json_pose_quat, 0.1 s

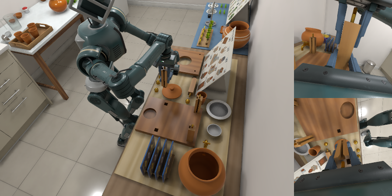R 414 -186 249, -1 -1 -100, -97 23 1, 33. L 414 -188 204, -24 -97 0, -97 24 0, 32. Base. Camera 468 -919 955, -14 62 -78, 99 11 -9
{"right": {"position": [0.414, -0.186, 0.249], "rotation": [0.004, 0.620, -0.784, 0.000], "gripper": 0.033}, "left": {"position": [0.414, -0.188, 0.204], "rotation": [0.557, 0.438, -0.555, 0.436], "gripper": 0.032}, "base": [0.000, 0.000, 0.000]}

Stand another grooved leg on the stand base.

{"right": {"gripper": 0.000}, "left": {"gripper": 0.000}}
